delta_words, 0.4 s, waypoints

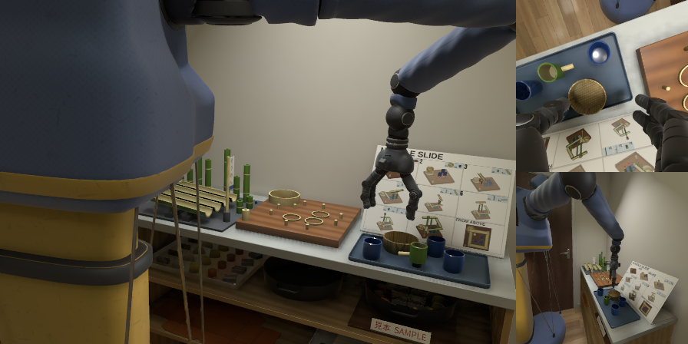R 399 409 1258, -1 100 0, -69 -1 72, 110, tips 0 -67 177, 15 66 178, -15 66 178. Base. Camera 1341, 1 24 97, 100 -3 0

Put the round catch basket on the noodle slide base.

R right 38 down 43 near 16 cw 2 open 1t500500500i500500500m500500500 B500500500
